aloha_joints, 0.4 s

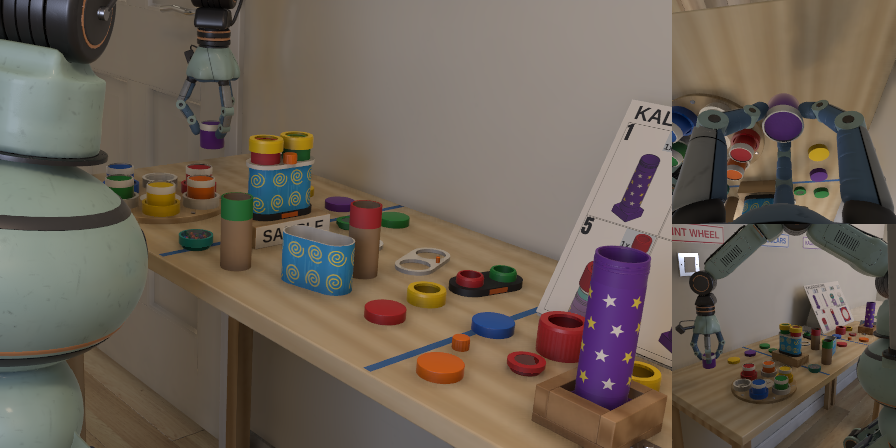R joints -37 47 77 -7 49 79, 466 367 94, 1 1 -100, 79 -61 0, 38, tips 0 -28 146, 23 13 146, -23 13 146. Torso joints 261. Base. Camera -523 -990 451, 66 68 -30, 73 -68 6
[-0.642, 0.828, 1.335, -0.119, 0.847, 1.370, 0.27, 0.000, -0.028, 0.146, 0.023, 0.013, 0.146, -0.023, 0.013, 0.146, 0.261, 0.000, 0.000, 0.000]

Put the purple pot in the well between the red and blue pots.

[-0.715, 0.650, 1.728, -0.161, 0.649, 1.494, 0.17, 0.000, -0.007, 0.137, -0.004, -0.002, 0.131, 0.003, -0.002, 0.132, 0.261, 0.000, 0.000, 0.000]
